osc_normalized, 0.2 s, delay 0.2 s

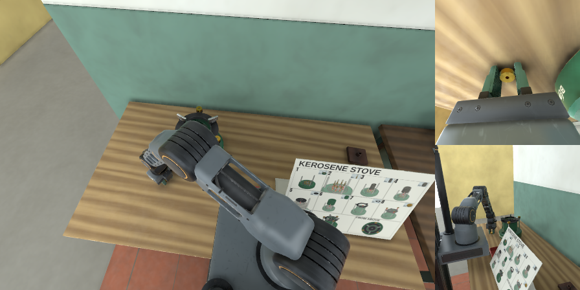R 298 453 14, 0 -1 -100, 89 -46 0, 28. Base. Head 9 58. Camera 8 178 820, 52 8 -85, 16 -99 0

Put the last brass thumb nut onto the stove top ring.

[0.000, 0.000, 0.053, 0.000, 0.000, 0.000, 1.00, 0.000, 0.000, 0.000, 0.000, 0.000]
